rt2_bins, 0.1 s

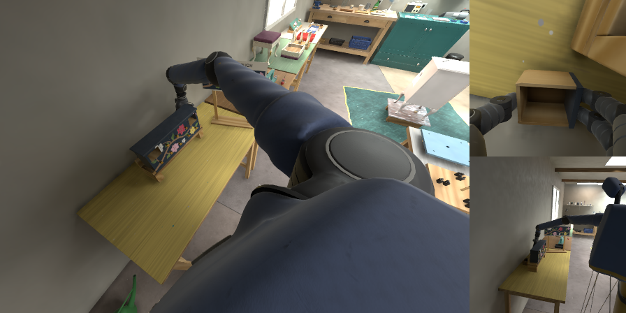R 1061 -446 81, 16 10 -98, -47 88 1, 80, tips 0 -52 176, 15 51 178, -15 50 178. Base. Camera 114 -59 860, 43 -42 -80, -70 -71 0

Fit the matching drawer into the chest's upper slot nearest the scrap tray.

0 128 128 134 128 128 128 146 128 127 128 128 129 128 128 129 128 128 128 128
